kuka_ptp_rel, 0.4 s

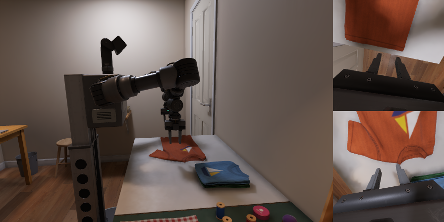R joints 104 22 -112 126 -68 1 -75, 412 -155 113, 0 0 -100, 100 -5 0, 41. L joints 105 43 -114 125 -66 2 -103, 433 250 112, 0 -12 -99, -100 6 -1, 39. Torso joints 718. Base. Camera 240 -1125 468, 13 98 -18, 99 -13 -2

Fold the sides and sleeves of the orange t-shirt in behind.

R: PTP_REL {A1 -1.55, A2 -0.42, A3 -0.62, A4 -1.24, A5 0.30, A6 -1.40, A7 -0.89}
L: PTP_REL {A1 -1.52, A2 -2.05, A3 -0.38, A4 -0.47, A5 -0.12, A6 -1.97, A7 1.77}
